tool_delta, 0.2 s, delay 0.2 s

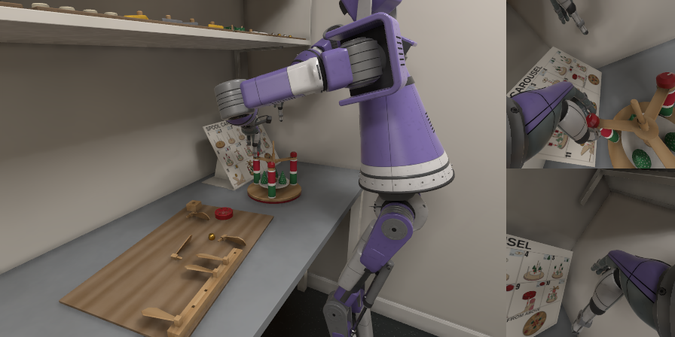R 111 209 1393, -5 91 42, -11 -42 90, 96, tips 15 -12 123, 21 106 124, 4 106 125, -13 107 122. L -2 344 1180, 1 100 2, -10 2 -99, 29, tips 15 -25 124, 24 -69 126, 6 -69 126, -10 -42 58. Base. Camera 501, -1 33 94, 100 4 0

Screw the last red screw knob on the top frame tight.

R500500500t500500500i500500500r500500500 L500499499501501423501t500500500i500500500m500500500r500501507 B500500500
